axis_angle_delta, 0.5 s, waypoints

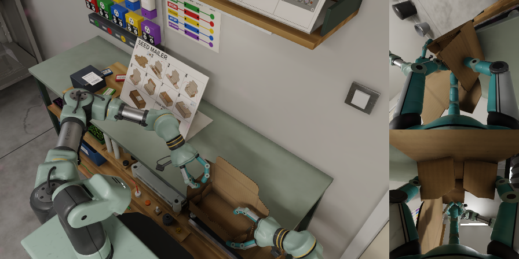R 465 -62 62, -1 90 -44, -87 21 45, 107, tips 0 -68 147, 66 44 145, -32 18 146. L 459 115 112, -2 -68 -73, 2 73 -68, 25, tips 0 30 144, 14 -8 140, -14 -8 140. Base. Camera -66 -347 1106, 51 47 -72, 68 -73 0

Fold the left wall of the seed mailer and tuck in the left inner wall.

right position: 0.0 0.0 -0.2; rotation: -0.66 -0.71 -0.25 0.3; gripper: 10.2; thumb: 0.0 0.3 0.0; index: -0.2 -0.8 0.2; middle: -1.3 0.8 0.1
left position: 0.3 1.0 1.3; rotation: -1.00 0.03 0.02 26.4; gripper: 6.2; thumb: 0.0 1.0 0.4; index: 1.9 -1.1 0.6; middle: -1.9 -1.1 0.6
base: 0.0 0.0 0.0
